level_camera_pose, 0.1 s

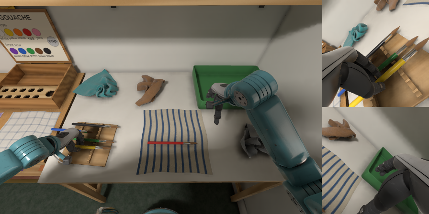R 189 441 347, 0 100 0, 0 0 100, 96, tips 15 -12 123, 21 106 124, 4 106 125. L -339 607 272, 0 100 0, -8 0 -100, 7, tips 15 -36 124, 21 -58 125, 4 -57 125. Base. Head 0 52. Camera 651, 0 78 62, 100 0 0
R547610337500600500500500600096t500500500i500500500m500500500 L415652318500600500492500400007t500500500i500500500m500500500 B500500500 E500500

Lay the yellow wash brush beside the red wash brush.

L417647318500600500492500400000t501486495i500509496m500505498
